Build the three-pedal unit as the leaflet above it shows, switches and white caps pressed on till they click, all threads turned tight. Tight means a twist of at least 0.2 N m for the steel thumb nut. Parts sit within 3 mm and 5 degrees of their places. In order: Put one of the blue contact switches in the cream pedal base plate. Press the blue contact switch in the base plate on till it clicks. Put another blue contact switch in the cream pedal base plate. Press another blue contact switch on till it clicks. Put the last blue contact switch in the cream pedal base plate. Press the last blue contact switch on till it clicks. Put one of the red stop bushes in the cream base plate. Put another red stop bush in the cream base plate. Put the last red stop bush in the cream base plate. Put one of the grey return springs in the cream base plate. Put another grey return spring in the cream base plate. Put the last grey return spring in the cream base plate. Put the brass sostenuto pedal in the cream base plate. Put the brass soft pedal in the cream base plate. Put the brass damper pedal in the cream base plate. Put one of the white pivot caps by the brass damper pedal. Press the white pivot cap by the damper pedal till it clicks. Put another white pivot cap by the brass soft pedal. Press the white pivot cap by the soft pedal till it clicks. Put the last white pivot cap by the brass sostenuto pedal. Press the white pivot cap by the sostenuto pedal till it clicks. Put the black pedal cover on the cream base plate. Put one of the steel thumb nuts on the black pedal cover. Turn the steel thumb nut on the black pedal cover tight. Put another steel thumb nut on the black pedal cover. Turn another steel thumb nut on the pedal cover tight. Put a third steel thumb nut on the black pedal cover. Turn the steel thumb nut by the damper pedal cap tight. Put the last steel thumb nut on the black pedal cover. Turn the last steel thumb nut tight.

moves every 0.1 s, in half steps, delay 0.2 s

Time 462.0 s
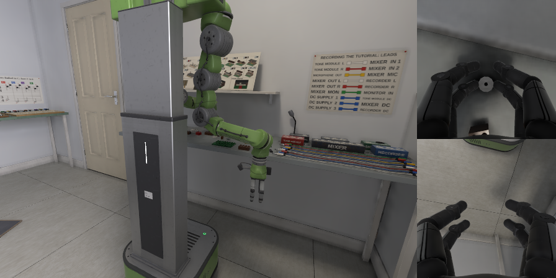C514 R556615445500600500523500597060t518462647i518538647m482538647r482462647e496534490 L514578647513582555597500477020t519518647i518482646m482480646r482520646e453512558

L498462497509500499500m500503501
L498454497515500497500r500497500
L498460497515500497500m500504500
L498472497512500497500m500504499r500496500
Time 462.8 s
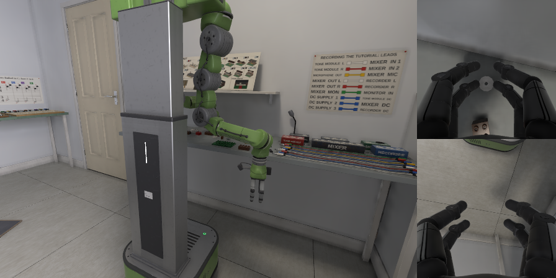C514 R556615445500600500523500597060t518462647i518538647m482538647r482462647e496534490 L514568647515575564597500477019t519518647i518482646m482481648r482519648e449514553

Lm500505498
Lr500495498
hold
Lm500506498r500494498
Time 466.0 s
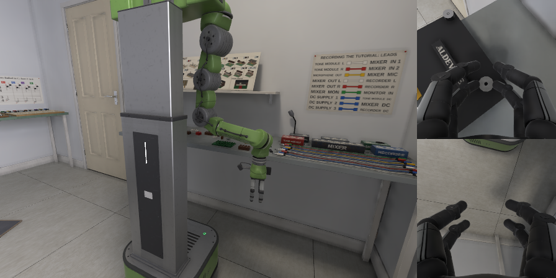C514 R556615445500600500523500597060t518462647i518538647m482538647r482462647e496534490 L398554640472580553588499548019t519518647i518482646m482481647r482518647e419517531

L392492491498480501500
L392492491497478499500
L392492491497478499500m500511496
L395492491498480501500r500489496
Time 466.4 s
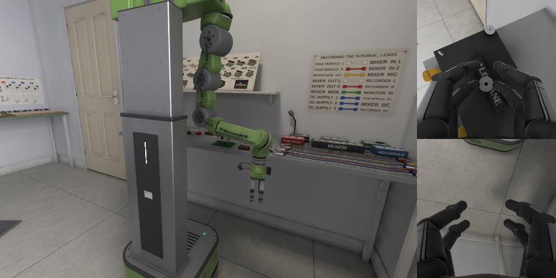C514 R556615445500600500523500597060t518462647i518538647m482538647r482462647e496534490 L375552638465581547580499560019t519518647i518482646m482482647r482518647e416516536

L402496491498482501500
L415502492500484500500
L443512495500488500500
L472522497m500512495
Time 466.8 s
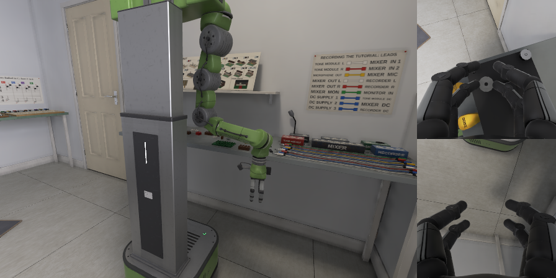C514 R556615445500600500523500597060t518462647i518538647m482538647r482462647e496534490 L352551637459582540570500572019t519518647i518482646m482482647r482518647e410514543

L492522498
L499518498
L502508499m500512496
Lr500488496
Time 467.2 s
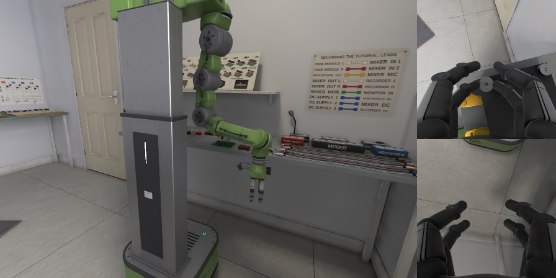C514 R556615445500600500523500597060t518462647i518538647m482538647r482462647e496534490 L344555636457582538566500575019t519518647i518482646m482482646r482518647e407515546

hold
hold
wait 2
L503498498
Lr500487496
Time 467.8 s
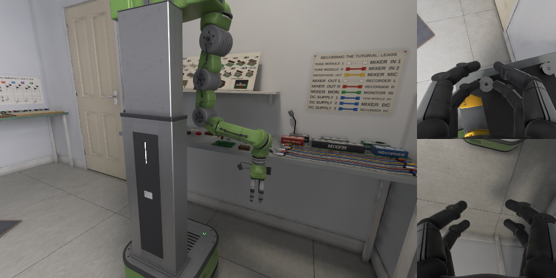C514 R556615445500600500523500597060t518462647i518538647m482538647r482462647e496534490 L344556636457582538566500575019t519518647i518482646m482482646r482518647e407515546

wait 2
L501500497m500513496
L501502497
L501504497
L499504498r500487496
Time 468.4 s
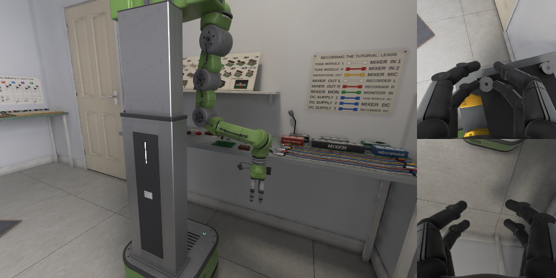C514 R556615445500600500523500597060t518462647i518538647m482538647r482462647e496534490 L344556636457582538566500575019t519518647i518482646m482482647r482518647e408515545

L500504500
L502504499
L502506499
L501506497
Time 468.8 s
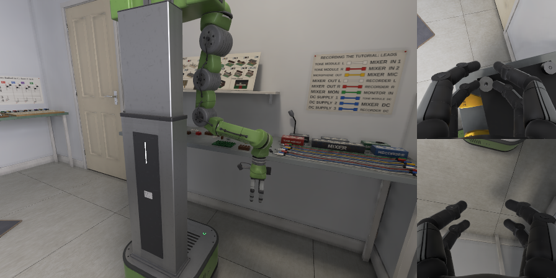C514 R556615445500600500523500597060t518462647i518538647m482538647r482462647e496534490 L344558636457582538566500575019t519518647i518482646m482482647r482518647e407515545

L499508498m500514495
L500510500
Lr500486495
hold
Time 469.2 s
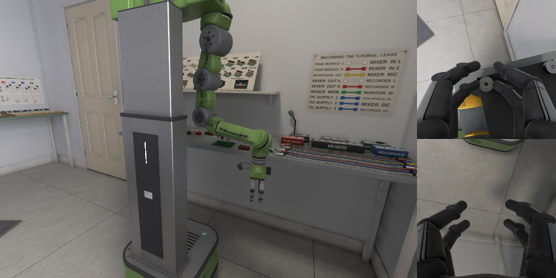C514 R556615445500600500523500597060t518462647i518538647m482538647r482462647e496534490 L344559636457582538566500575019t519518647i518482646m482482647r482518647e408516545

L501500497
hold
Lm500514495
hold
Lt500506500i500494500m500508496r500492496
Lt500507500i500493500m500505496r500495496
Lm500504496r500496496
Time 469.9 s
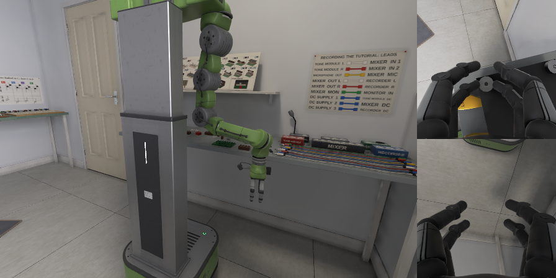C514 R556615445500600500523500597060t518462647i518538647m482538647r482462647e496534490 L344560636457582538566500575020t519518647i518482646m482482647r482518647e408516545

Lm500503497r500497497
Lm500501498r500498498
Li500499500m500500499r500499499
L502498496497486495500m500499500r500500499
L504498495491462487500m500498501r500501500
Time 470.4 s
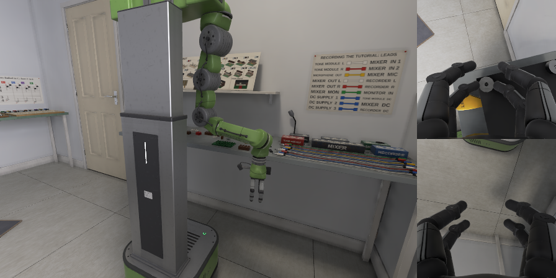C514 R556615446500600500523500597060t518462647i518538647m482538647r482462647e496534490 L344561636457582538566500575033t519525647i518476646m482481644r482520645e408516545

L505500497486442476500m500497501
L507502496485430467500m500496502r500502501
L509504499487424460500m500496502r500504502
L510502500492418457500r500504502
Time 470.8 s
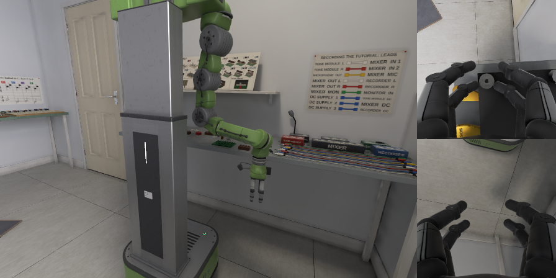C514 R556615445500600500523500597060t518462647i518538647m482538647r482462647e496534490 L345561635458588523546499589034t519525647i518475646m482479645r482520644e405513552

L511502502499414455500
L511502505507410457500m500499500
L506502508514406464500
L502498511517402472500
